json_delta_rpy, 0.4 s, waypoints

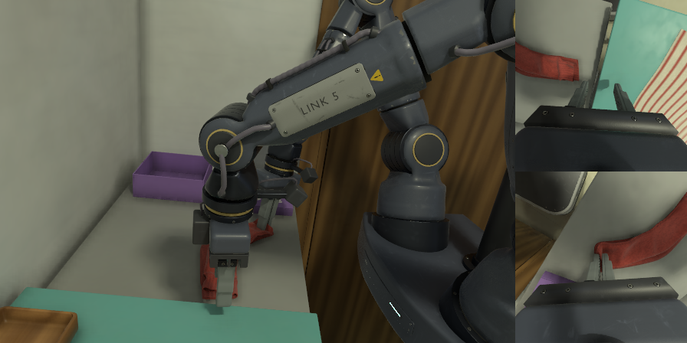R 375 -189 15, 17 11 -98, 80 56 20, 4. L 483 107 84, -1 -7 -100, 0 100 -7, 48. Base. Camera 528 574 445, -15 -92 -37, -99 13 10

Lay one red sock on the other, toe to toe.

{"right": {"position": {"x": 32.5, "y": 23.9, "z": 40.2}, "rotation": {"roll": -7.4, "pitch": 10.1, "yaw": 5.8}, "grip": 0.02}, "left": {"position": {"x": 0.2, "y": 0.0, "z": 0.0}}, "base": {"forward": 0.1, "left": 0.0, "turn_left": 0.0}}
